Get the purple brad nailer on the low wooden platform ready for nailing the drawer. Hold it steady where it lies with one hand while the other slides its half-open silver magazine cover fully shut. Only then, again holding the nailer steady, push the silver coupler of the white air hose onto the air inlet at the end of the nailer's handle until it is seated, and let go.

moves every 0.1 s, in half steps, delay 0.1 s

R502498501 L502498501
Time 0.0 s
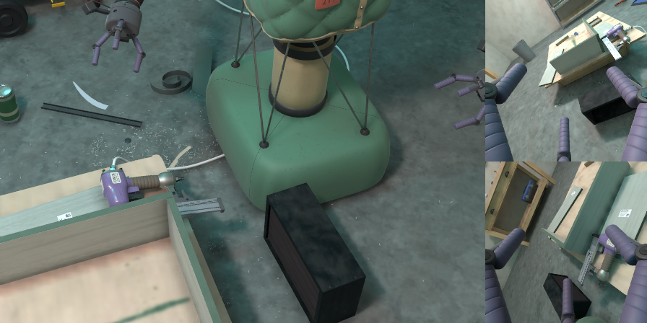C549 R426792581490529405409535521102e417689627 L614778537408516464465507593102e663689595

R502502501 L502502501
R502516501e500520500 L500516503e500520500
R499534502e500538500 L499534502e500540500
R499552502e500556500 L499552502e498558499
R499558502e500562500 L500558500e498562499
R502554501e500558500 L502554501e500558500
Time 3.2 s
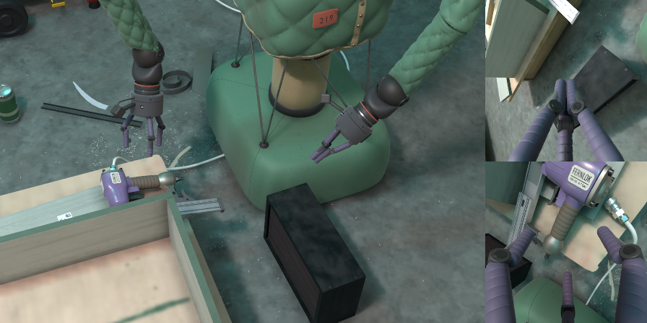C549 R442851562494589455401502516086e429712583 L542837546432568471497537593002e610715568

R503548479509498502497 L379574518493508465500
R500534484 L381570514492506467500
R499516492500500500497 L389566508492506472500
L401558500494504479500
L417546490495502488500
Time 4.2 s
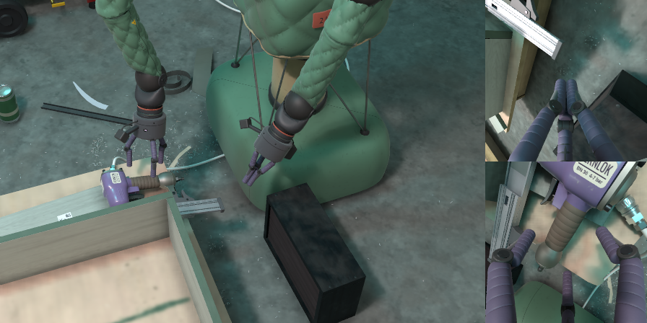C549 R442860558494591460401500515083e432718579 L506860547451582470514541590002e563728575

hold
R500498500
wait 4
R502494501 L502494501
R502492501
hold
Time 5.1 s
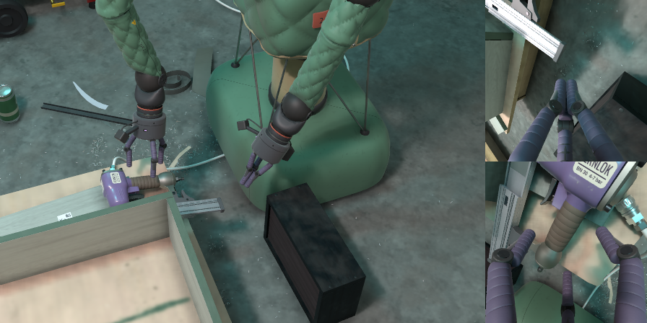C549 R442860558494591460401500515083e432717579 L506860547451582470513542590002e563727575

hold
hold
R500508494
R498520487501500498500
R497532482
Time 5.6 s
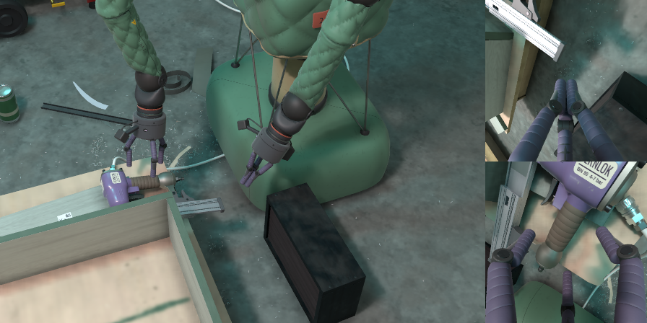C549 R442861557494592460401500515083e432719579 L506860547451582470513542590002e563727575

R497536482
R497534485
R498526487
R499514492
hold
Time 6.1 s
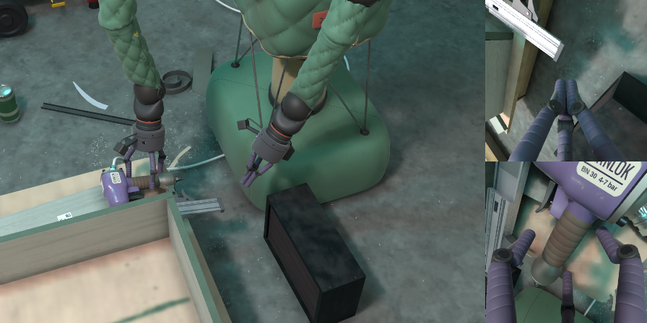C549 R442868554494592461401501515083e434725577 L506860547451582470513542590002e563727575

hold
R502498501500500500460
R502498501500500500460
R500498500500500500460
R500496500
hold
R500496500500500500460
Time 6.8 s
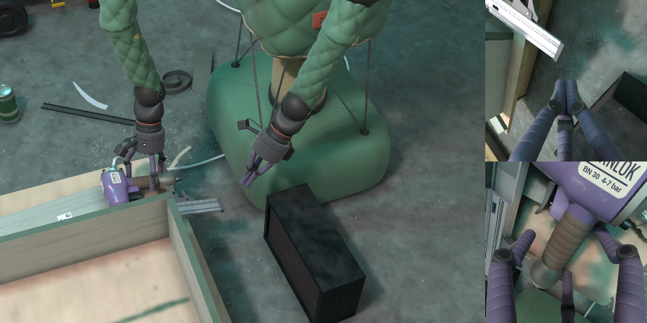C549 R442868554494592461401500515072e434725577 L506860547451582470513542590002e563727575

R500496503500500500460
R500496500500500500490
R500496500500500500490
R500496500500500500490
R502496501
R503494503501500496500
R506490502504500493500
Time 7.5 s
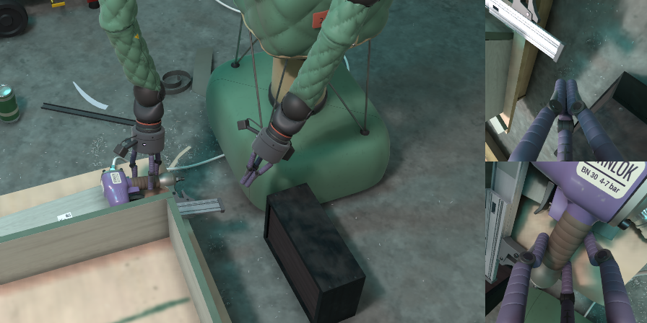C549 R442868554495592461401501515050e434725577 L506860547451582470513542590002e563727575

R509486505506500484500
R516482506505500478500
R519480508506500474500
R518478507506500474500
R513478506508500475500
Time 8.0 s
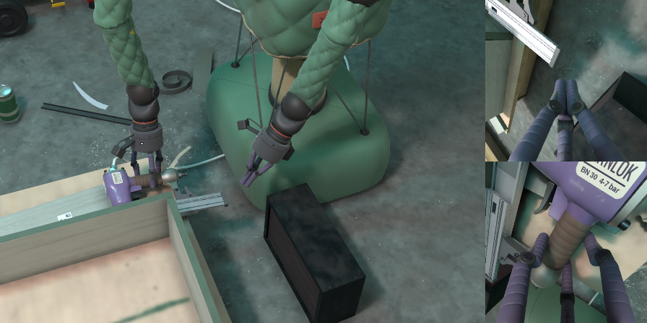C549 R444865555507594466402513516050e432721576 L506860547451582470513542590002e563727575

R513478506507500477500
R512480505505500478500
R509480505504500483500
R505484504502500488500
hold
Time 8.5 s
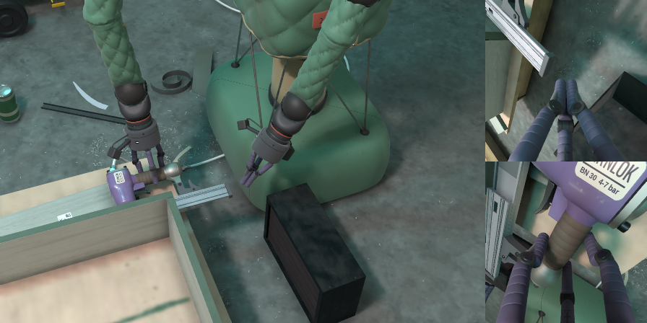C549 R446863555520594471405525517050e428718575 L506860547451582470513541590002e563727575

hold
R500492500
hold
hold
L488500495
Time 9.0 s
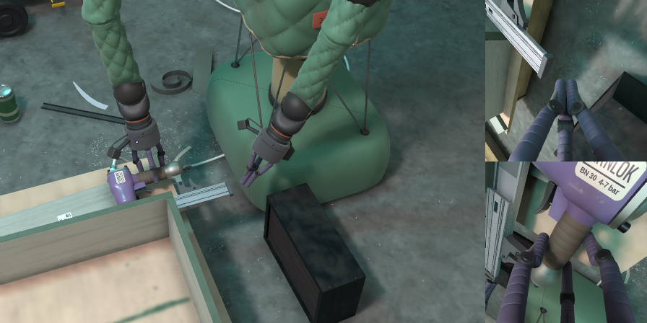C549 R446863555520594471405526517050e428718575 L506860547451582470513542590002e563727575

L475504486
L459506481
L447506479e457522526
L440504478e453524534
L436502477e452530538
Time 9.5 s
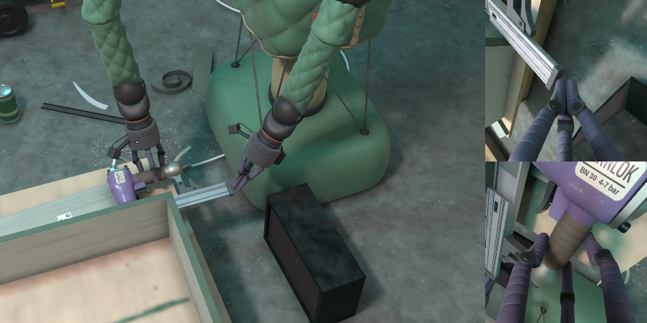C549 R446863555520594471405526517050e428718575 L497861544451582470513541590002e556731578

L434500478e455526538
L437500478e459530536
R503492503 L446498483
R505492504497498500500 L455498485
R509492505497496500500 L467498490
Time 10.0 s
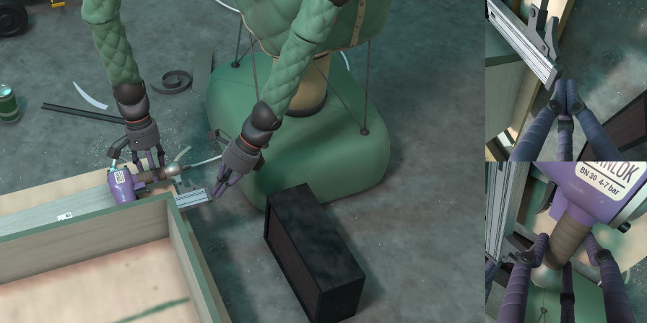C549 R446863555520594471405526517050e428718575 L485862539451582470513541590002e548736584

R510492506 L475498492
R512494505496494499500 L485496496
hold
hold
hold
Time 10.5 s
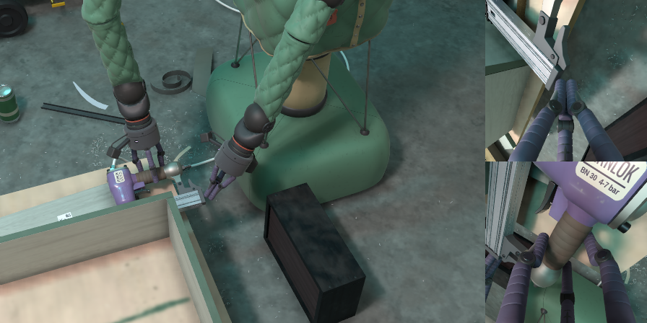C549 R446863556520594471405526518050e428718575 L483863539452582470513541590002e546737585

hold
R509492502498496499500 L504492501e506502505
R503492500497498500500 L518486507499502502510e516496506
R500496497495498503500 L539472512499500502507e531474503
R494500498494498508500 L561458521500500500538e547452503
R491504495492500512500 L573438525
R491506498491500516500 L575422527500500500540
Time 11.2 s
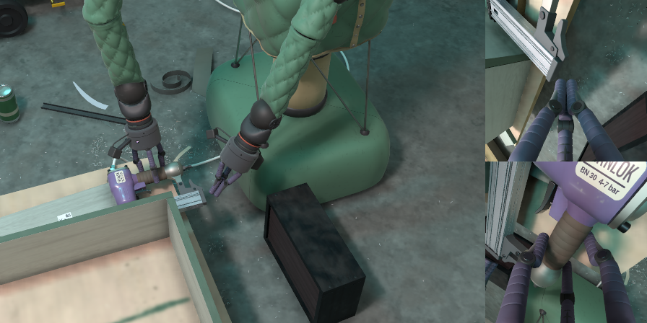C549 R446863555518594470404523516050e429719575 L489858540451582470513542590008e553730586

R491508498490500521500 L566422524500500500540
R488508498490500521500 L554434523
R485508496491500523500 L537454515
R487508497491500523500
R487508497490500521500
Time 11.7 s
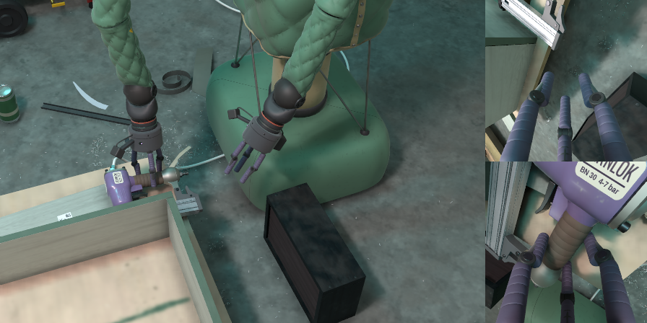C549 R443866554504594465402510515050e433722577 L501846544451582469513542590048e561717585

R488506498490500518534
R490502499496502515500
hold
R493498499
hold
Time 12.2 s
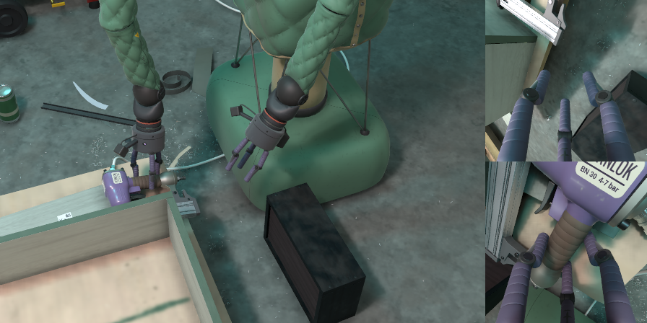C549 R442868554495592461401501515053e435725578 L501845544451582470513541590048e561716585

hold
hold
hold
hold
hold
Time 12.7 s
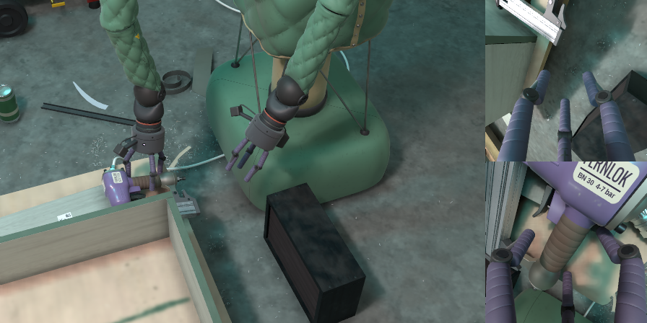C549 R441868554494592461401500516084e435725577 L501845544451582470514541590048e561716585

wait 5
R502490504
R502480507
R503462515
R502444523498502499497e476454506
R496438526501508496500
R488444524502516491494
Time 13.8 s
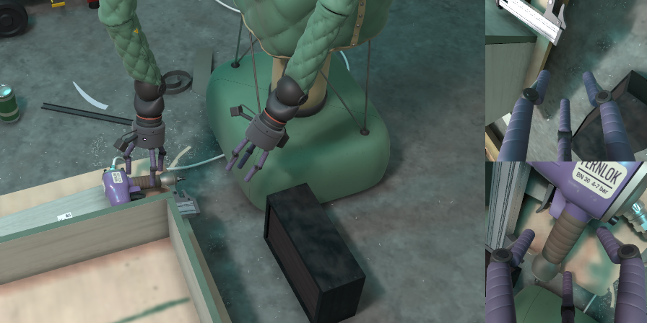C549 R442862557494592461401500516084e432718578 L501845544451582470513541590048e561716585

R476458519506526487500
R467472514509534484497
R461482509510538482500
R461488509508540481496
R457488508508542481500
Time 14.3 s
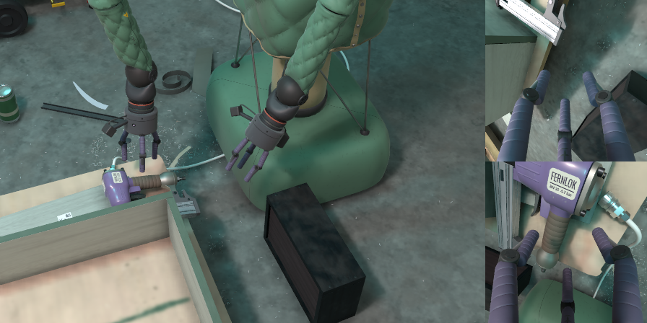C549 R436855560496594467407509536073e428710579 L501845544451582470514541590048e561716585

R458488509510542479497
R458488509511542481500
R459488508510542479497
R461488506510542479500
R459486508510542479497
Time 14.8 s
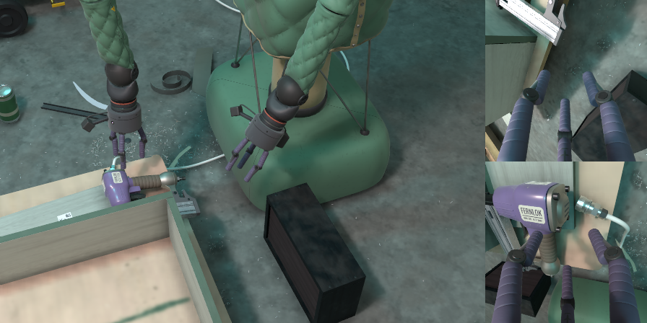C549 R428854561501596474424518563064e424707580 L501845544451582470514541590048e561716585

R459486508510542479500
R459488508510542482500
R464492509511540483497
R468500507515536489500
R475514508520530496500
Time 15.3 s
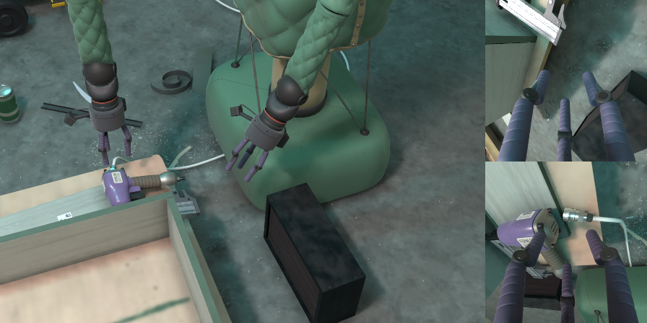C549 R419852562507598480448521583058e420705580 L501845544451582470514541590048e561716585

R484532507527520505500
R488540505528512513500
R493536502524504515500
R496522502517502511500
R502510501
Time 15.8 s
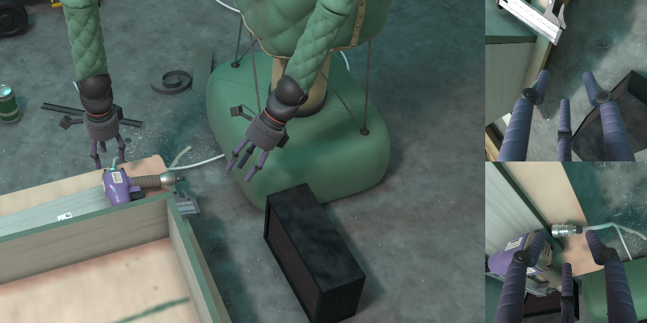C549 R416859563501600496457504590058e423711574 L501845544451582470514541590048e561716585

R503502503
hold
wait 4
R505496504
hold
R505496504500500500500
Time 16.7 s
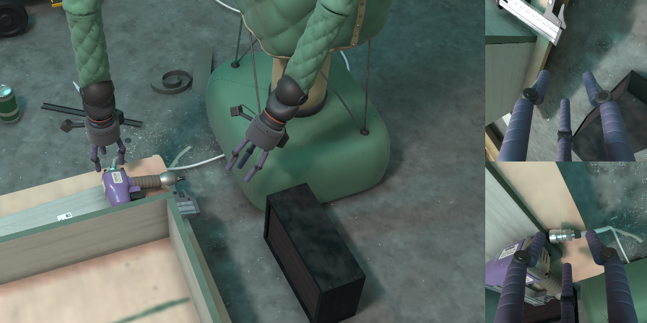C549 R416860564500600498457501590058e424712574 L501845544451582470513541590048e561716585

hold
hold
R506508502
R506522502499500502494
R506536502
R504542501499500502486
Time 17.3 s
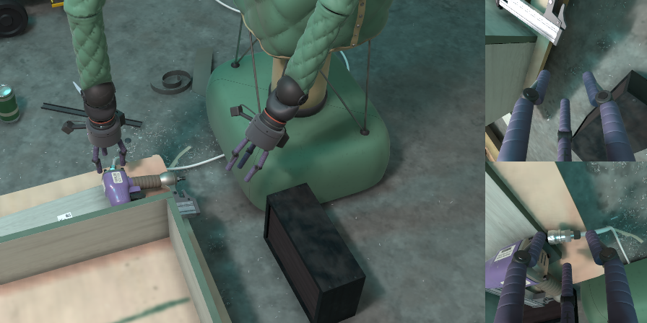C549 R417863564500600498457501590058e424715574 L501845544451582470514541590048e561716585

R503540500
R503534500499502502487
R500524500
R502514501498500499500
R502506501
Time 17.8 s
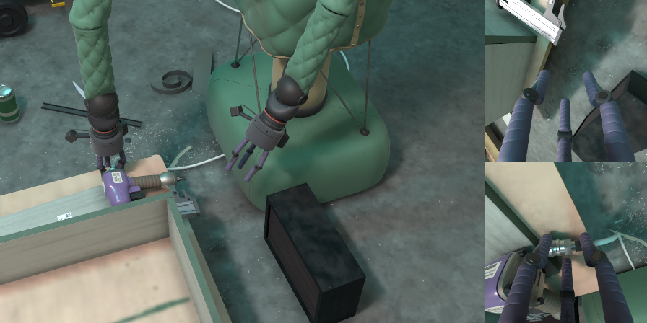C549 R417870564499600498458502591041e426723575 L501845544451582470514541590048e561716585

hold
hold
R502496501500500500460
hold
hold
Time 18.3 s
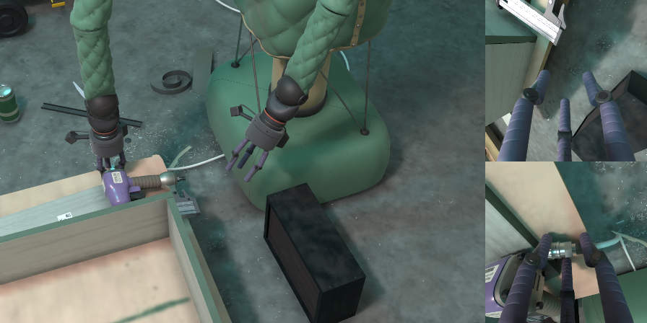C549 R417871564499600497458502591041e426723575 L501845544451582470513541590048e561716585

hold
hold
hold
hold
hold
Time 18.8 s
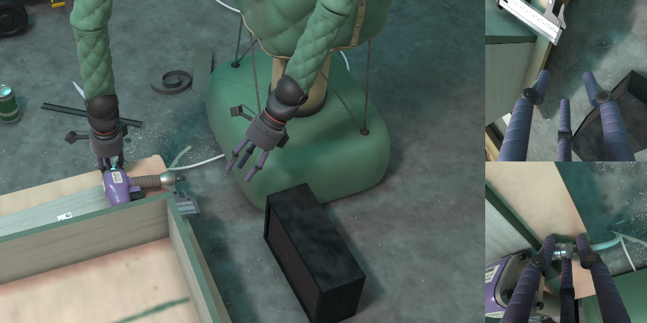C549 R417871564499600497458502591032e426723575 L501845544451582470513541590048e561716585

R502488504501500498500 L500492503502500504500
R500478506 L499486504505502510500
R499462510 L499476507509504521500
R502450513500500497500 L498468512514504527500
R508448512497500495500 L498468514515504529500
R518454510494500492500 L497472513513504524500
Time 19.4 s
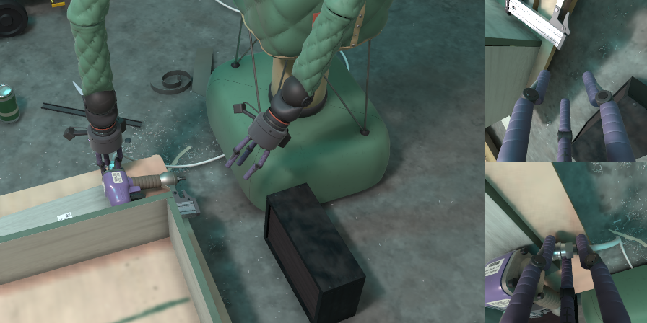C549 R416866565500600498458502591032e424717575 L501842545442578475511538592048e566714578

R523460507493500489500 L497476513510504522500
R525466505493500486500 L497476510509504521500
R531460503491500482500 L498472512511504525500
R550450503488500471500 L497466513514504530500
R561438499484500463500 L498458514517506535500
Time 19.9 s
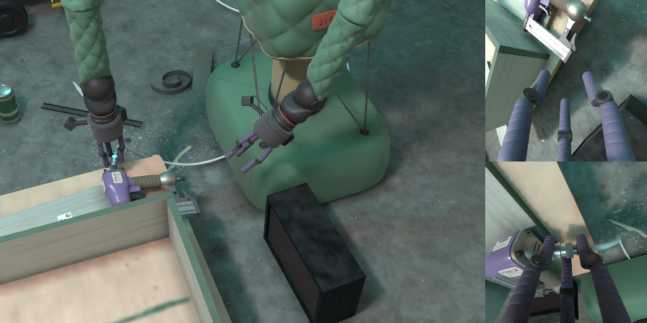C549 R421859565508599492458511590032e421710577 L500837548430569482507532595048e572714572

R571432500481498458500 L497454516519506540500
R574432500481498455500 L497456519520506541500
R571432497479498456500 L497454519520506541500
R569432496479500456500 L497454519520508541500
R569430496478500458500 L497454519520508541500
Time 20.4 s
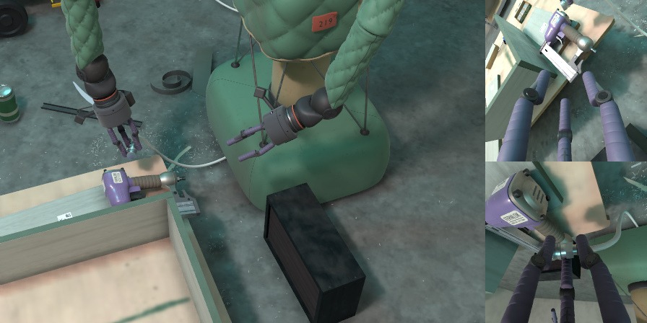C549 R434846564535591480464533587032e418702582 L499828551413549493504520598048e581718569

R566430496478500458500 L499454517519506542500
R566430496478500458500 L499452517519506542500
R566432496478500458500 L499452517519506542500
R566430496478500458500 L500452516520506541500
R566430496477500457500 L500452516520506541500
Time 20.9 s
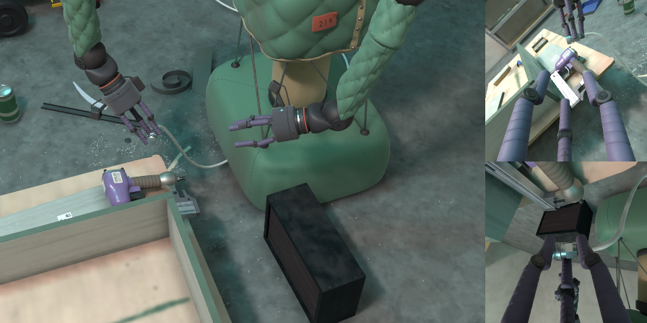C549 R448832563560573467477555580032e416700586 L499819554402522503504507600048e586725569

R566430496477500457500 L501454517520506541500
R566430496478498458500 L501454517519506542500
R565430495478498458500 L501454517519506542500
R565428495478498458500 L496454515519506540500
R565428498479500456500 L487456515516506534500
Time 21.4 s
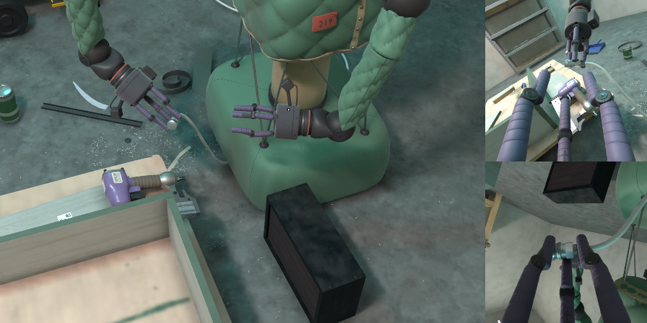C549 R461818562578547458495571570032e416703588 L499810557401492508509494599048e586735571

R562430498479500456500 L473462514512504526500
R559432498480500459500 L457468511507502516500
R552440497482500466500 L453476510504500511500
R541454498486500473500 L458482506
R526470501491500482500 L472490505500500503500
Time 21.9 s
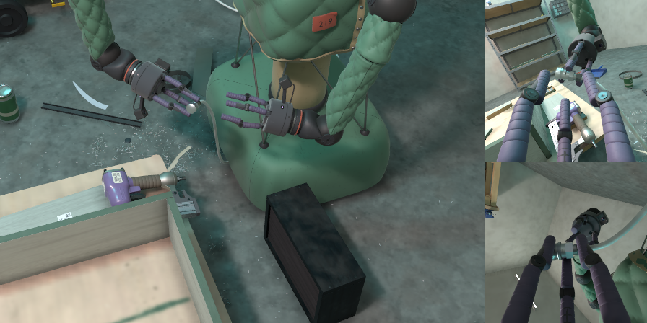C549 R473805561587518454516578560032e417707587 L492804559403477509512489599048e577737572

R513482500
R504490501
L499496502
hold
hold
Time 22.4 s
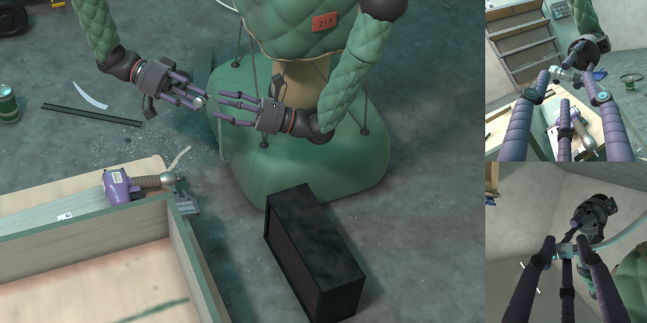C549 R476803561588511454520579558032e417708587 L489803560403476509512488599048e576737573

hold
hold
R500498500
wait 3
R499500502 L489500504
L478496505
R500500503 L467492508
